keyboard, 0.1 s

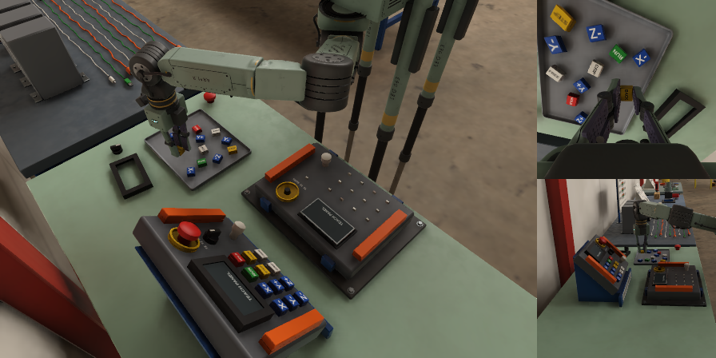R -257 658 656, 0 100 0, -49 0 -87, 19. Base. Camera 716, -3 77 63, 100 3 0

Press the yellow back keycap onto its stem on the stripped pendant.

> d24 r11 s13 e1 x19
